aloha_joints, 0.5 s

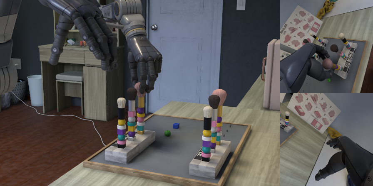R joints 0 28 12 119 2 -111 -12, 460 -244 1098, 0 0 -100, 100 0 0, 96, tips 15 -12 123, 21 106 124, 4 106 125, -13 107 122, -28 104 102. L joints 71 51 -101 114 48 -60 5, 416 136 975, -1 0 -100, -76 65 1, 40, tips 15 -19 124, 24 -74 125, 6 -75 125, -10 -40 65, -21 -39 58. Torso joints 698. Base. Camera 822 -856 1198, -37 90 -22, 92 38 1
[1.237, 0.896, -1.761, 1.995, 0.833, -1.054, 0.086, 0.42, 0.015, -0.019, 0.124, 0.024, -0.074, 0.125, 0.006, -0.075, 0.125, -0.010, -0.040, 0.065, -0.021, -0.039, 0.058, -0.003, 0.493, 0.217, 2.080, 0.032, -1.931, -0.202, 1.00, 0.015, -0.012, 0.123, 0.021, 0.106, 0.124, 0.004, 0.106, 0.125, -0.013, 0.107, 0.122, -0.028, 0.104, 0.102, 0.698, 0.000, 0.000, 0.000]

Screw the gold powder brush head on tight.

[0.931, 0.451, -1.610, 2.043, -0.120, -1.703, 1.061, 0.42, 0.015, -0.019, 0.124, 0.024, -0.074, 0.125, 0.006, -0.075, 0.125, -0.010, -0.040, 0.066, -0.021, -0.039, 0.060, -0.004, 0.492, 0.217, 2.080, 0.031, -1.929, -0.201, 1.00, 0.015, -0.012, 0.123, 0.021, 0.106, 0.124, 0.004, 0.106, 0.125, -0.013, 0.107, 0.122, -0.028, 0.104, 0.102, 0.699, 0.000, 0.000, 0.000]
